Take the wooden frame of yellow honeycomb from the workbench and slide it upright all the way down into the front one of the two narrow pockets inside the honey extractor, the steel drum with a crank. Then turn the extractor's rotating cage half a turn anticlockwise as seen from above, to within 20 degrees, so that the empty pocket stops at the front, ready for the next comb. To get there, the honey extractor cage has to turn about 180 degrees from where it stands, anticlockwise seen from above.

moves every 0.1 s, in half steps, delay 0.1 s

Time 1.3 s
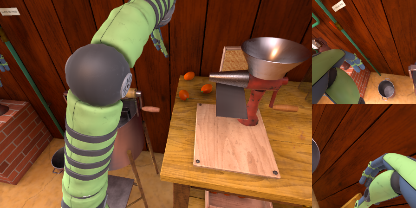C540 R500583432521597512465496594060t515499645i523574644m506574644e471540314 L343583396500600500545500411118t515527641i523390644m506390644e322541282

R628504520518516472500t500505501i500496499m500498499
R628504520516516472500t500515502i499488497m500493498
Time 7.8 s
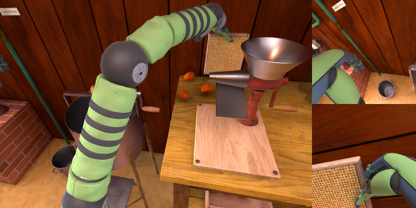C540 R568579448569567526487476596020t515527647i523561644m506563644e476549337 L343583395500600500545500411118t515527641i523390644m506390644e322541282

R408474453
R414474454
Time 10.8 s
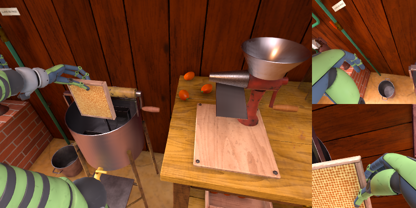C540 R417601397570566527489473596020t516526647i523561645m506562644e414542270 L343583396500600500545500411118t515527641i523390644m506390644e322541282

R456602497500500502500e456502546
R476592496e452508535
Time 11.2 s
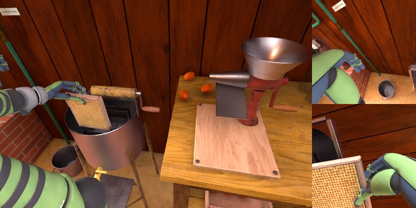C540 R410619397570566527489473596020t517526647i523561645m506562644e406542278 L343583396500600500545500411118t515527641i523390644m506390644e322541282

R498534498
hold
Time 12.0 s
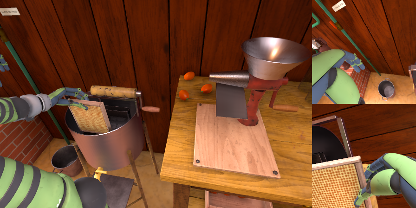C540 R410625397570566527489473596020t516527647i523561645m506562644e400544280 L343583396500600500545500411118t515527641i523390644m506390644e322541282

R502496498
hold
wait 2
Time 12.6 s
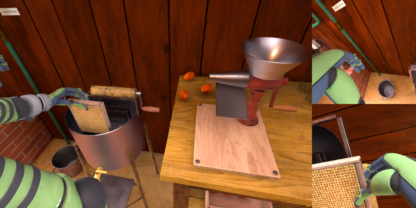C540 R410625397570566527489473596020t516527647i523561645m506563644e400544280 L343583396500600500545500411118t515527641i523390644m506390644e322541282

R502526500498498500500
R502530498
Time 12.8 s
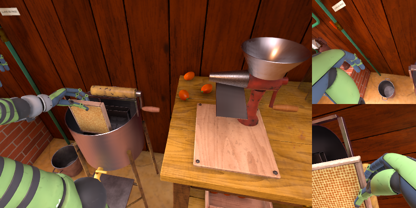C540 R410626397570566527489473596020t516527647i523561645m506563644e399544280 L343583396500600500545500411118t515527641i523390644m506390644e322541282

R502534498
R502536498
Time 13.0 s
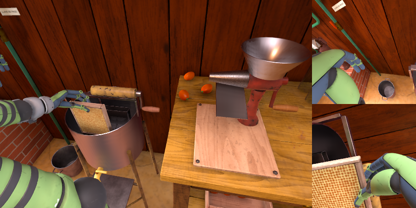C540 R410629397570567527489474596020t516527647i523561645m506563644e397545281 L343583396500600500545500411118t515527641i523390644m506390644e322541282

R500540498
R500544498
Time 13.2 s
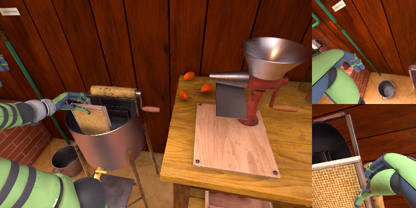C540 R410632398570566527488474596020t516527647i523561645m506563644e394547281 L343583396500600500545500411118t515527641i523390644m506390644e322541282

R500556498t501537495m499484493e441532513
R498568498e427544515
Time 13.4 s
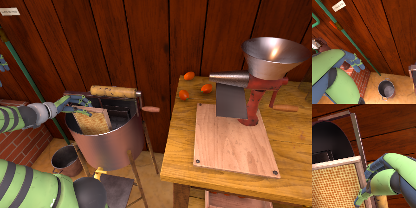C540 R410636398570567527488474596020t516527647i523561645m506563644e390549281 L343583396500600500545500411118t515527641i523390644m506390644e322541282

R498580498e414556517
R501584496e411566515
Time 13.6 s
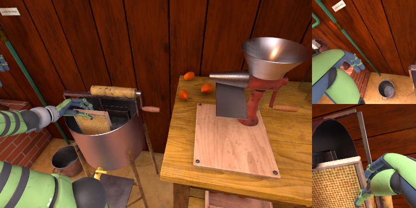C540 R410642398570566527488474596020t515527648i523561644m506562644e384552283 L343583396500600500545500411118t515527641i523390644m506390644e322541282

R500580498t503538493i497475488e415570515
R500572498e425570513
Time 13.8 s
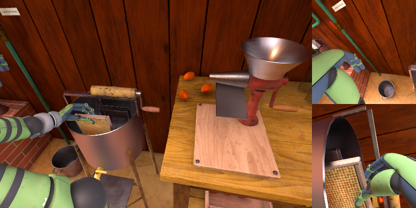C540 R410649398570566527488474596020t514526648i523560644m506562644e376557284 L343583396500600500545500411118t515527641i523390644m506390644e322540282

R500558498e440560509
R501544496500500500500e456550507
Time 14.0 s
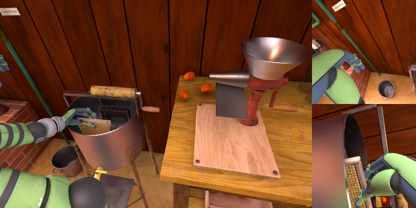C540 R410655398570566527488474596020t515526647i523561644m506562644e369563285 L343583396500600500545500411118t515527641i523390644m506390644e322540282

R501530496e471536506
R500522498e479524505
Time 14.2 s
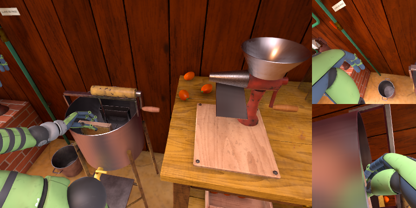C540 R410661398570566527488474596020t515526647i524561644m506563645e365568285 L343583396500600500545500411118t515527641i523390644m506390644e322541282

hold
hold
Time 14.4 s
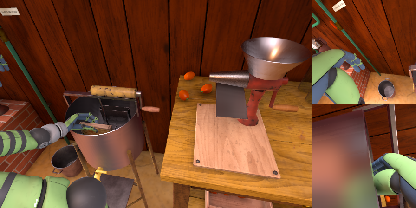C540 R410663397570566527488474596020t515526647i524561645m506563645e362571286 L343583396500600500545500411118t515527641i523390644m506390644e322541282

R500500498
hold
hold
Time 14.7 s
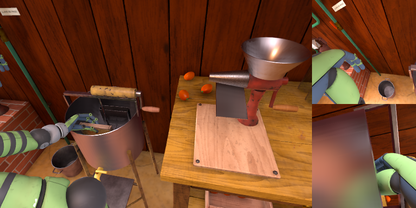C540 R410664397570566527489474596020t515527647i524561644m506563645e362571286 L343583395500600500545500411118t515527641i523390644m506390644e322541282

R500496498500500500500
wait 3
R500496498t504537495i496474488m500484492
hold
hold
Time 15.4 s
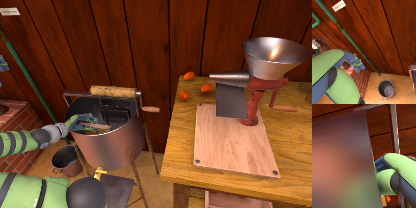C540 R410663397570566527489473596020t515527647i524561645m506563645e362571286 L343583396500600500545500411118t515527641i523390644m506390644e322541282

hold
Rt503536495i496475489
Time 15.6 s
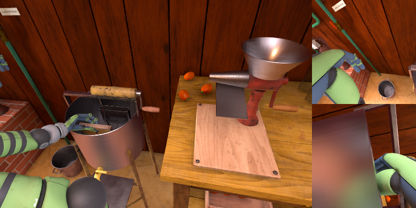C540 R410663397570566527489474596020t515527647i524561644m507563645e362571286 L343583396500600500545500411118t515527641i523390644m506390644e322541282

R502500498t501517499i498488496m499492497
Rt500500499i499500500m500500501
Rt500499500i500501500m500501500
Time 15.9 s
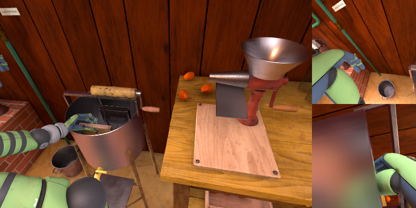C540 R410663397570566527489474596020t516526647i524561645m507562644e362571286 L343583396500600500545500411118t515527641i523390644m506390644e322541282

Rt500499500i500501499m500501499
Rt500499500i500501499m500502499
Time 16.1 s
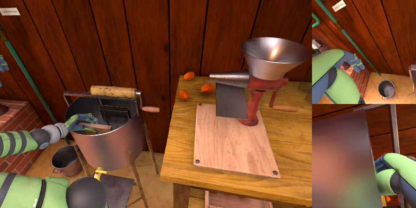C540 R410663397570566527488473596025t515524647i524563645m507564646e362571285 L343583395500600500545500411118t515527641i523390644m506390644e322541282

Rt500498500i500503499m500503499
Rt500489500i499508500m500508500
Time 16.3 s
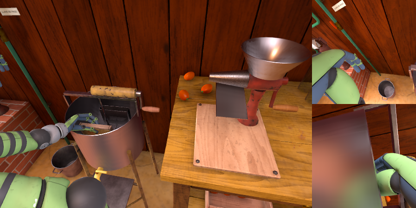C540 R410664397570566527488474596027t515523647i524564644m507566645e362571285 L343583395500600500545500411118t515527641i523390644m506390644e322541282

R500498500t500480498i499513499m500512499
Rt500484499i499509500m500508500
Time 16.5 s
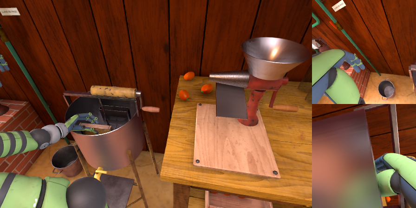C540 R410664397570566527488474596038t515517647i523569644m507571644e362571286 L343583396500600500545500411118t515527641i523390644m506390644e322541282

Rt500489499m500503500
Rt500495499
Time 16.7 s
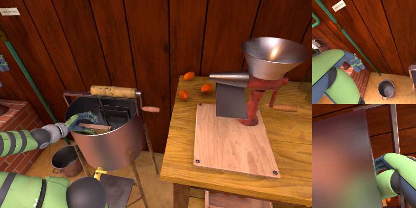C540 R410663397570566526489474596056t515505646i523576644m507577644e362571286 L343583396500600500545500411118t515527641i523390644m506390644e322541282

Ri500499500
R500492498m499499499
R500482498t500501500
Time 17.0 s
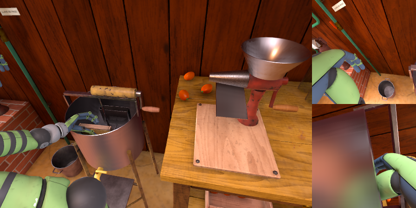C540 R410663397570566526489474596059t515502645i523576644m507576644e362571286 L343583396500600500545500411118t515527641i523390644m506390644e322541282

R502468498t500502500
R504456499500500500500t500503500
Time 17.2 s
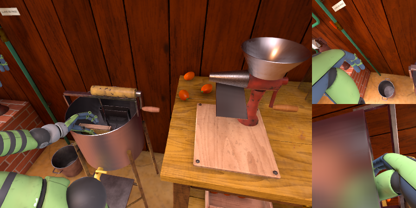C540 R410663397570566526489474596058t515503645i523576644m506575643e363570286 L343583396500600500545500411118t515527641i523390644m506390644e322541282

R506436499499500504500
R510414500496502510500t500501500
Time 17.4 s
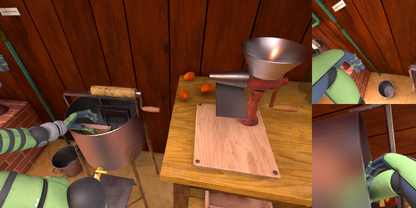C540 R410659397570566527489474596055t515505646i523575644m506575643e366567285 L343583395500600500545500411118t515527641i523390644m506390644e322541282

R522392501494504515500e651380503
R540380502490506523500e695372506
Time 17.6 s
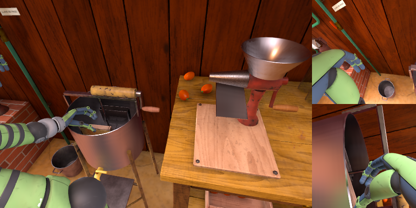C540 R411653397569568526489474596054t515506646i523575644m506575643e373560284 L343583395500600500545500411118t515527641i523390644m506390644e322541282

R562380502489506529500e720386504
R583390499489506531500
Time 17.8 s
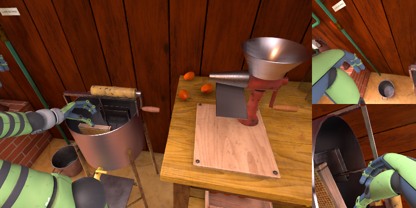C540 R413643398565572524492476597054t515506646i523575644m506575643e388549285 L343583395500600500545500411118t515527641i523390644m506390644e322541282

R600408497487508532500
R608424494485508534500e669468478
